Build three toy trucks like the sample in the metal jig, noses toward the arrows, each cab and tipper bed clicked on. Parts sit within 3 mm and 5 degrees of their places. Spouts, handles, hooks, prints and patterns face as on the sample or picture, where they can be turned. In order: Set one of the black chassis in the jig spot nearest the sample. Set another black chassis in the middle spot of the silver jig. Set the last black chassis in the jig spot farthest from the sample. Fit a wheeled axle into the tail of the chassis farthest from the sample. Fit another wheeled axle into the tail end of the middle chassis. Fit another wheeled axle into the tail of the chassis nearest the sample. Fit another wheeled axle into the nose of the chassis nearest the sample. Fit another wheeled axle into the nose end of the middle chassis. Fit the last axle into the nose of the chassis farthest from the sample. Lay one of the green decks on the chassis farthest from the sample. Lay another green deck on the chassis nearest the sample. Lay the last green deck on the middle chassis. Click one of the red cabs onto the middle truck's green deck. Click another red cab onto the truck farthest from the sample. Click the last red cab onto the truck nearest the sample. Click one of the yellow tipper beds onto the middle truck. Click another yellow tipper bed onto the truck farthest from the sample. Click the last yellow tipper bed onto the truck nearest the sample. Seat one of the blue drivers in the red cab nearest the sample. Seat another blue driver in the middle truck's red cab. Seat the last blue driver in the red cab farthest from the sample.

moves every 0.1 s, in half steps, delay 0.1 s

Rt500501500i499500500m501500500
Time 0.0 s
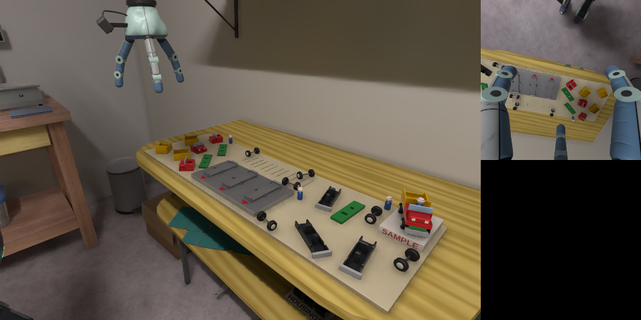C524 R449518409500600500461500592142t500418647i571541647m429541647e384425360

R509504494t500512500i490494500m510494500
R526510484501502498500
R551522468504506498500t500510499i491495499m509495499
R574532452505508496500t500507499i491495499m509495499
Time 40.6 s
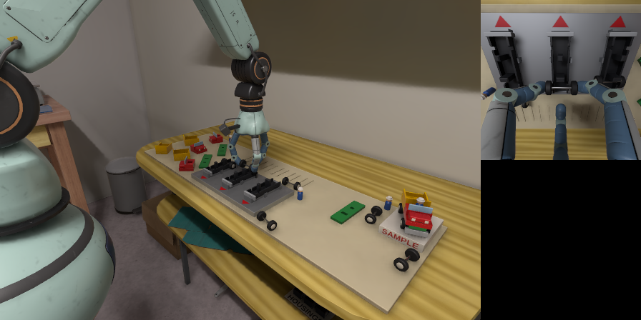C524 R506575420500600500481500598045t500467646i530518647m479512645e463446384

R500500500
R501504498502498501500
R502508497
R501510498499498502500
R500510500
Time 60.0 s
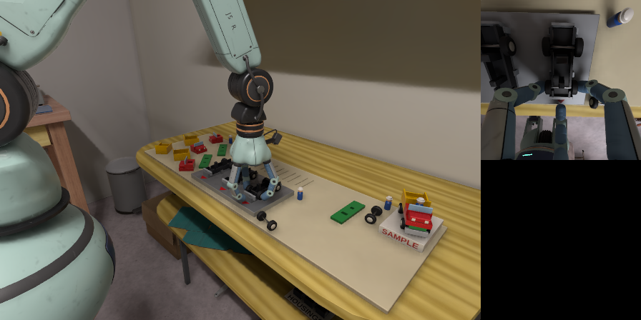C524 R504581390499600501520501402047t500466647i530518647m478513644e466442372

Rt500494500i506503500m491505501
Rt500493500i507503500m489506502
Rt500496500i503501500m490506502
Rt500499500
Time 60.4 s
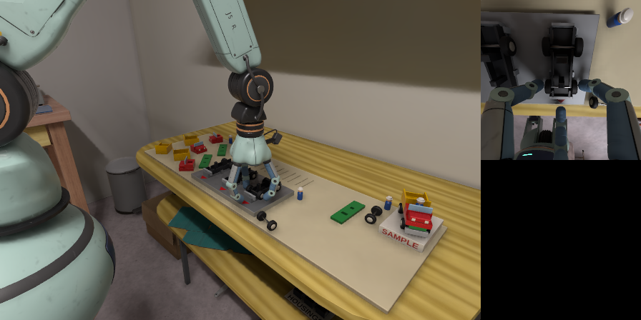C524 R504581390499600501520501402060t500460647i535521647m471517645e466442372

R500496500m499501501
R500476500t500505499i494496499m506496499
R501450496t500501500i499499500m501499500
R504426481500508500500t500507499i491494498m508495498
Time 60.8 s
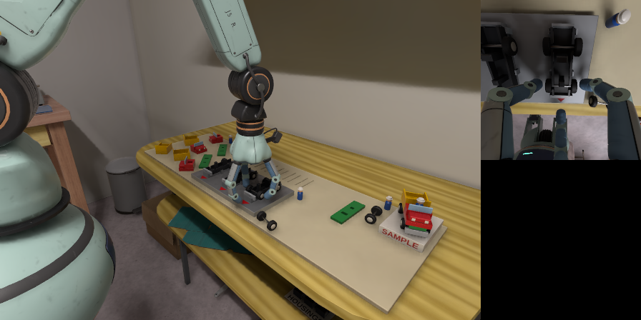C524 R504579390499600501521501402063t500460646i535521647m467519647e465441371

R509420457500518500500t500500501i501500500m497502500
R516450423500530500500
R523490400497538500500
R519532415497532500500t500499500
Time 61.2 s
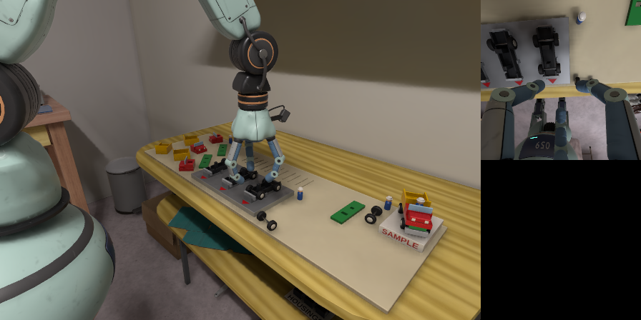C524 R505564380500600501508501400058t500462647i532518646m469518646e456432362

R513558448498520499500
R505550476498510499500
R500528493
R498512499
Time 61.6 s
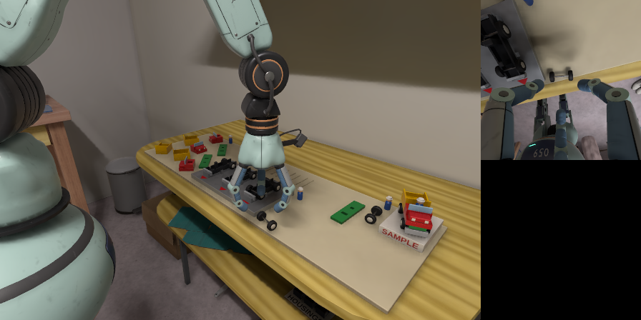C524 R508573368500600500491500400061t500461647i533519646m466519646e464436359

hold
hold
hold
R499504502500508500500
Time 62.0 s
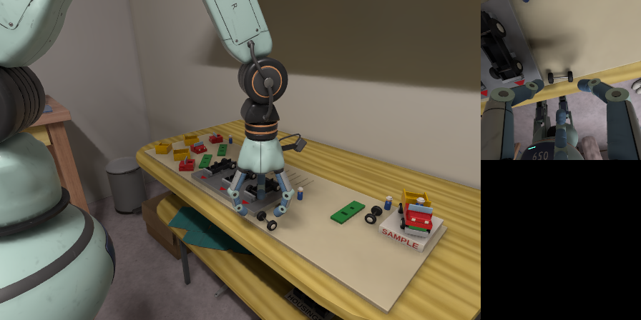C524 R508575367500600500491500400061t500461647i533519646m466519646e465437359

R498512503500516500500
R496520502500516500500
R497526500500512500500
R499528502
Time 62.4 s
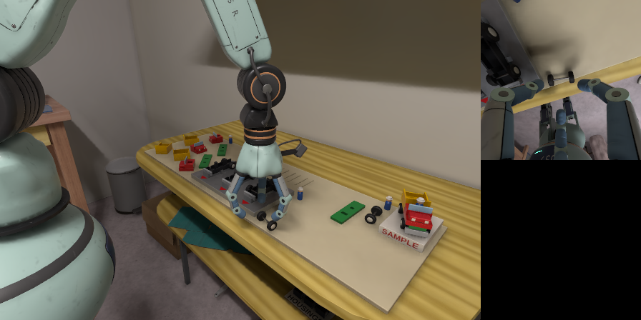C524 R508578368500600500481500402061t500461647i533519646m466519646e466438360

R500526500
R500520500
R500512500
R500506500
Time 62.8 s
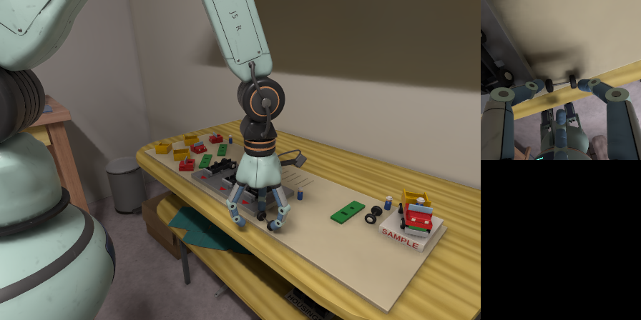C524 R507583368500600500480500402061t500461647i533519646m466519646e470441361

hold
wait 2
Rt500511499i490494500m510494500
Rt500503499i497498500m503498500
Rt500506498i493496498m507496498
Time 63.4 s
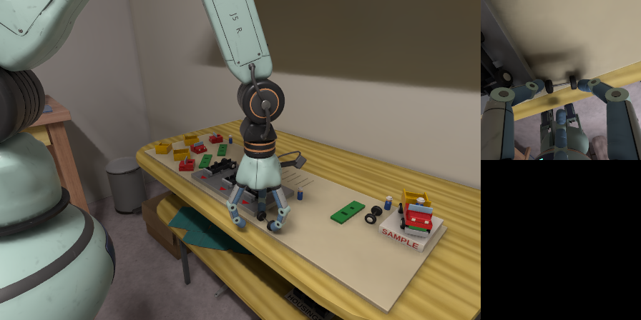C524 R507583368500600500480500402058t500463647i532518646m468519646e471442361

Ri494495498
R500490500t500507499i493494498m505497499
R500470500
R496446509500498500500i495493498
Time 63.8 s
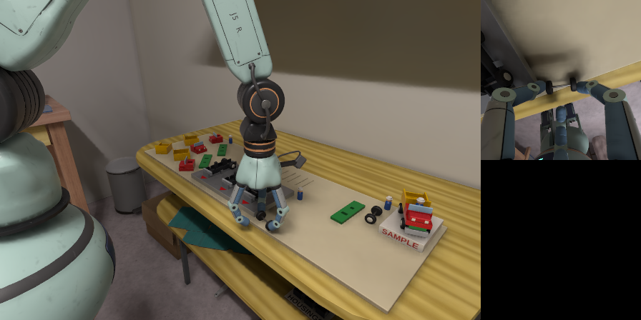C524 R508582368500600500480500402049t500465646i529519646m475515645e470441361

R487424525500492500500
R476422550500486500500
R465440576499478502500
R456462591500474503500
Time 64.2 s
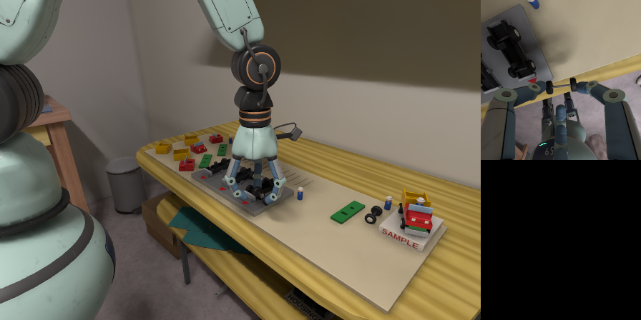C524 R505568373501600500485500401047t500466647i528519646m477513645e458433361

R454482598502472501500i496492499
R454502598502472501500
R456520594502472501500
R464536580502476501500
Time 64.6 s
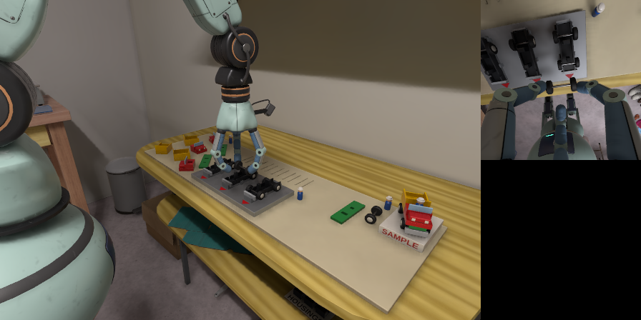C524 R495563394500600500506500400048t500466647i529519647m477513645e451431367

R477546552500486500500
R487542528502492501500
R496526509
R499514502
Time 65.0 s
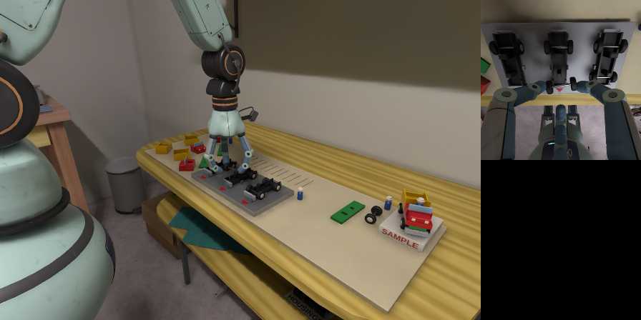C524 R490572406500600499518500402048t500466647i529518647m477513645e454436376

hold
Ri495491498
hold
hold
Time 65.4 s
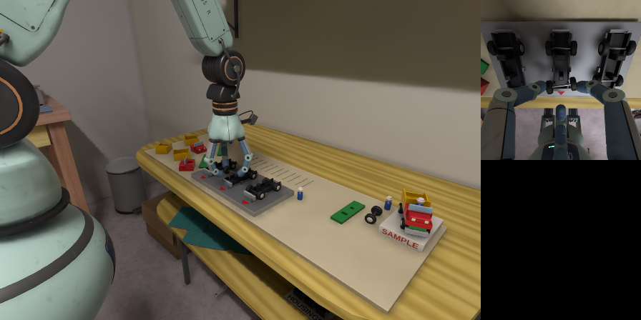C524 R490573407500600500519500402048t500466647i530518647m477513645e455437377

R500500500498504499500
R497502500498512499500
R496502502498518499500
R496502502498520499500
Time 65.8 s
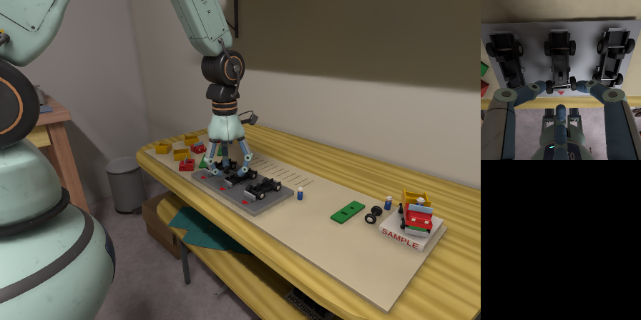C524 R490574407500600500515500401048t500466647i530518647m477513645e454437377

R497506500498514499500
R498510499
R500510500500502500500
R500510500
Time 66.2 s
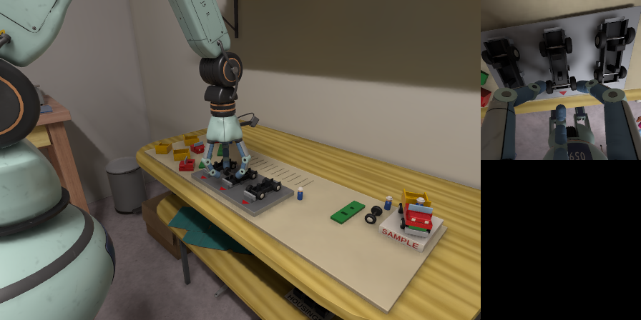C524 R489575407501600499505498400048t500466647i530518647m477513645e455438378

R500512500
R500512500
R500510500
R500510500
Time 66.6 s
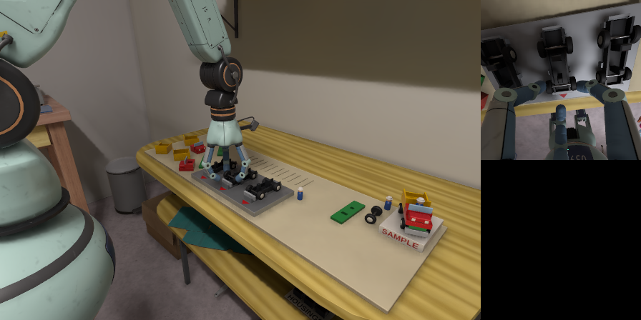C524 R489577407501600499504499400048t500466647i530518647m477513645e456439379

R500510500
R500506500
hold
R500500500
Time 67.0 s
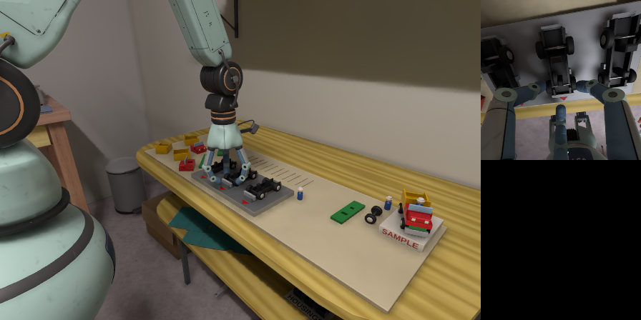C524 R489579407501600499504499400048t500466647i530518647m477513645e457440380

hold
Rt500504499i496495498
R500498500t500501500i499499500
Rt500498500i501501500m499501500
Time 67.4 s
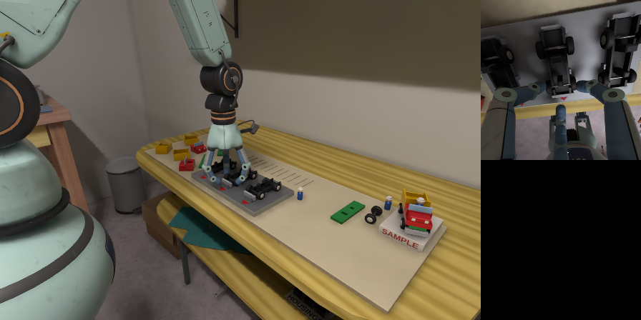C524 R489579407501600499504499400048t500465647i530518647m477513645e457440380

Rt500496500i503501500m497502500
Rt500496500i504502500m495503500
Rm496502500
Rt500499500i501500500m494503501
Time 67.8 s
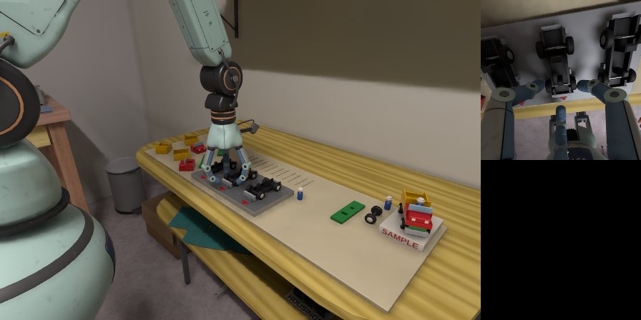C524 R489579407501600499504499400054t500462647i532519647m474515645e457440380

Rm495503502
Rm495503502
Rm497502501
R500492500t500498500i502501500m496502500
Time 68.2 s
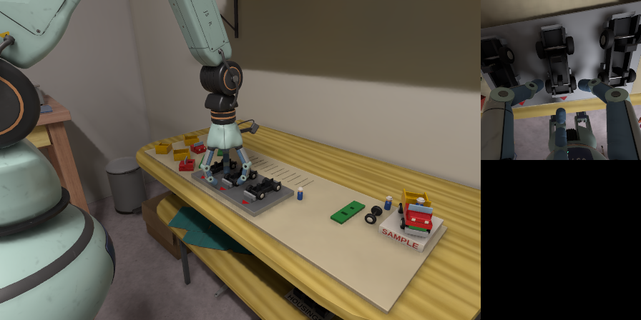C524 R489579407501600499504499400060t500461647i534520647m468518647e457440380

R500468500
R514452495500506500500
R552460479500524500500m499501500
R589476466500540500500
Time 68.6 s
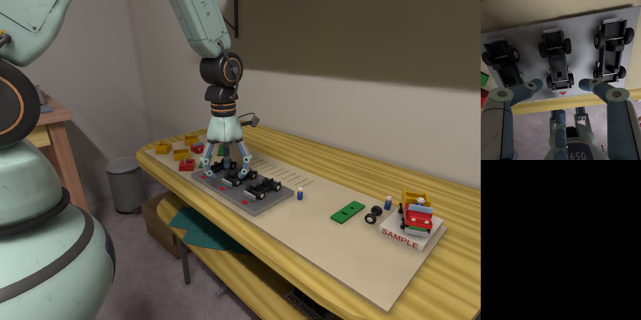C524 R490573406501600499503499400065t500459647i535520647m465520647e454437377

R609490458500546500500
R611498457500548500500
R611500457500550500500
R609500458500550500500
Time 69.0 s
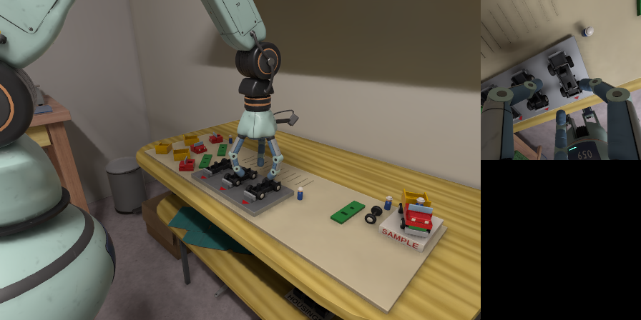C524 R511570398500600499470499405066t500459647i535521647m465520647e463440372

R611500457501548498500
R611500457500548497500
R608500457500550497500
R609500458501550498500
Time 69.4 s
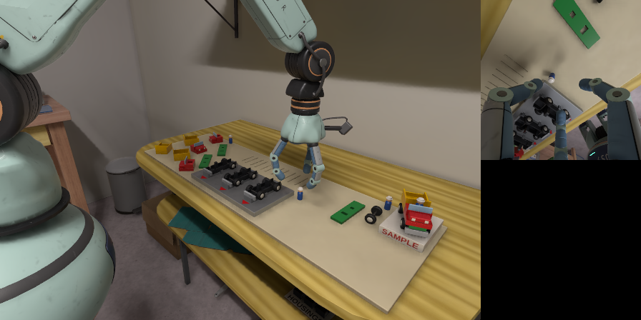C524 R535570388499600500437499422066t500459647i535521647m465521647e475448368

R611500457501548498500
R607506459498546499500
R589516466498540499500
R566522474501530498500
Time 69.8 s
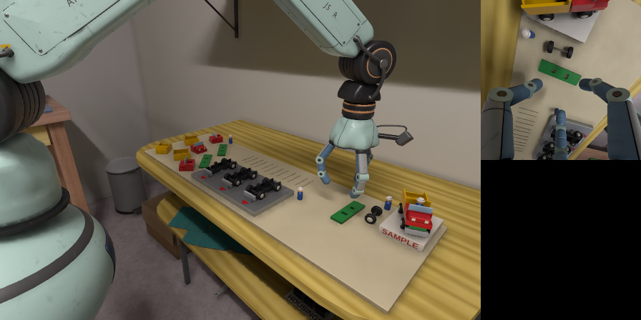C524 R559570379499600500413499450066t500459647i535521647m465521647e487461363

R535522486501516498500
R511518495
R502508501
hold
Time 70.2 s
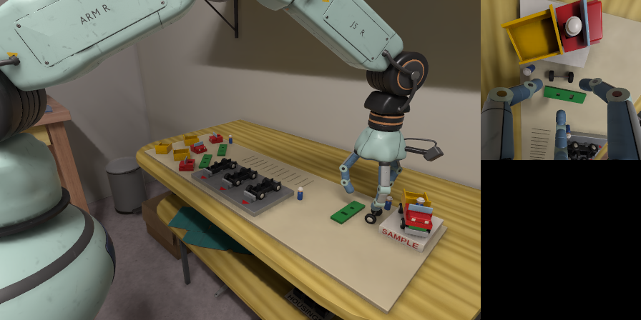C524 R568574375499600500407499463066t500459647i535521647m465521647e493470361

hold
R498514499
R497526500
R499534502
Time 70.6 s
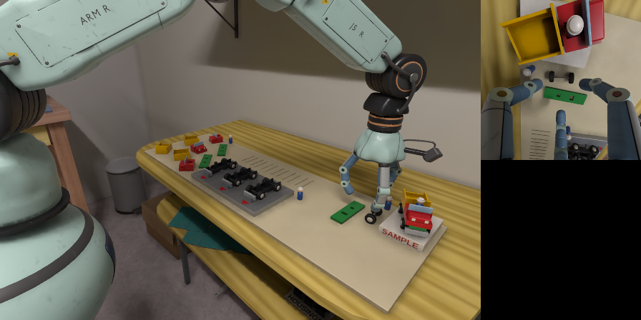C524 R568576375500600500407500463066t500459647i535521647m465521647e494470361

R500532500
R500524500
R500514500
R500506500
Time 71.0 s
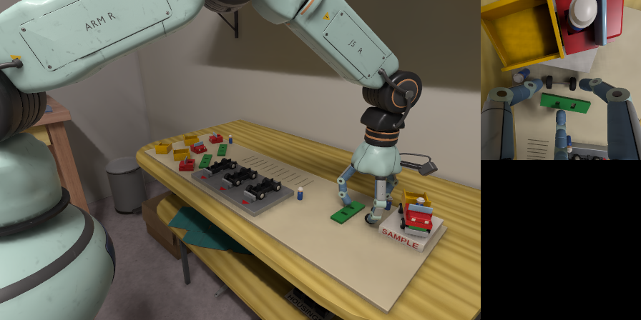C524 R568582375499600500407500463066t500459647i535521647m465521647e495474362

hold
hold
Rt500506500i495497500m505497500
Rt500513500i489494500m510494500
Rt500513500i489494500m510494500
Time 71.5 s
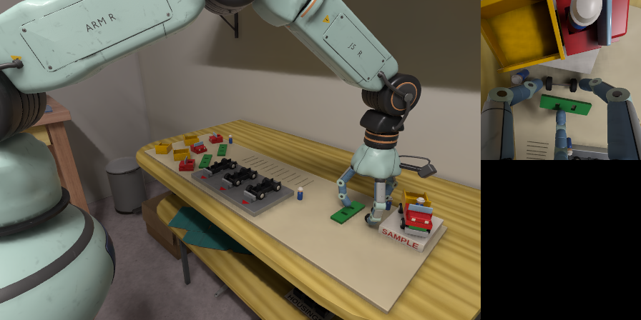C524 R568583375500600500407500463064t500460647i535520647m465520647e495474362

Rt500502499i497498499m503498499
Rt500503498i494494497m504498498
Rt500504497
R500498500t500508498i492492498m505497499
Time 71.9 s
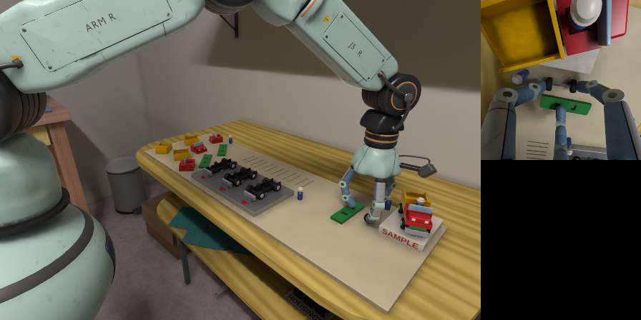C524 R568583375500600500407500463050t500466647i529519647m474515646e495474362

R500478500t500509498i494493498
R496452502500498500500
R481426509500492500500t500507499i493491498
R461412519500484500500
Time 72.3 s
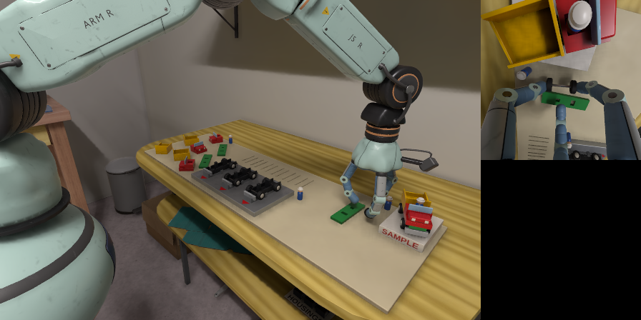C524 R567578375500600500407500462045t500467646i528519647m478513645e494471362

R438420531500474500500
R417440543500464500500
R406464548499460502500
R402482550499458502500t500507498i494490497
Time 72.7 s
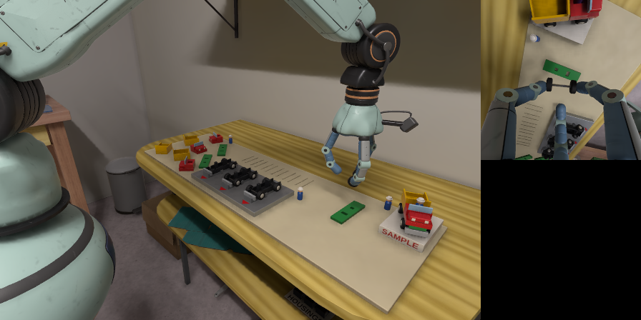C524 R555562382501600500416501446045t500467647i528519647m479512645e482454364

R402494550500458500500
R401498552500458500500
R402500550500458503500
R402500550500458503500
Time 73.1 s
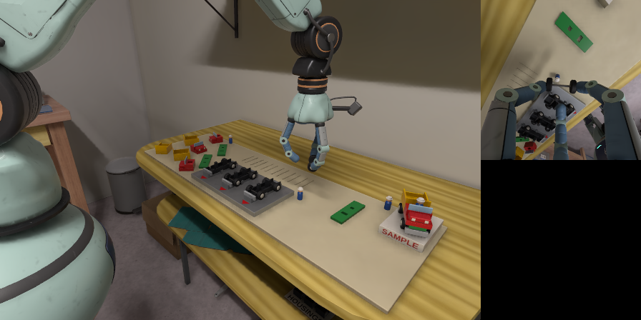C524 R534559393501600500437501422045t500467647i529518647m479512645e469443368

R402500550499458502500
R400500549500458500500
R402500550502458501500
R402500550500458503500
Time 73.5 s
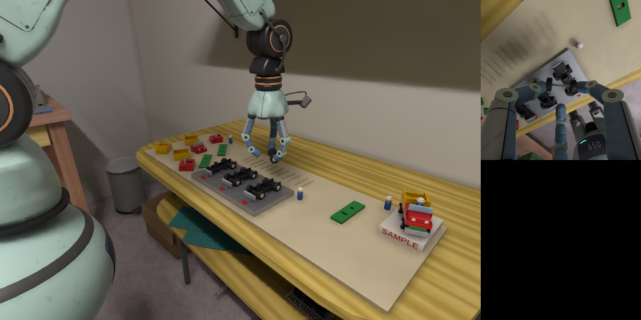C524 R512559404501600500465500406045t500467647i529518647m479512645e458436371

R402500550500458503500
R401504552500458503500
R406520548500462500500
R411538544500464500500i495490497
